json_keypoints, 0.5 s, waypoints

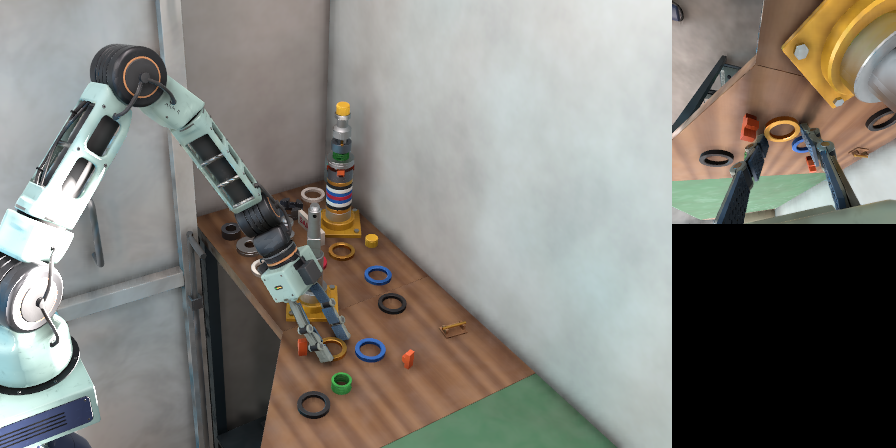R 544 -73 25, 28 -50 -82, 86 50 -1, 56. Base. Camera -77 -1026 1092, 45 69 -57, 85 -52 4
{"arm": {"points": [510.5, -13.1, 123.7, 511.2, -92.2, 25.7, 577.3, -53.7, 25.0]}, "base": [0.0, 0.0, 0.000]}

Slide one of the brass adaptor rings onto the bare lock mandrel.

{"arm": {"points": [510.4, -13.3, 139.3, 516.1, -89.4, 41.1, 572.4, -56.4, 40.6]}, "base": [0.1, 0.0, 0.000]}
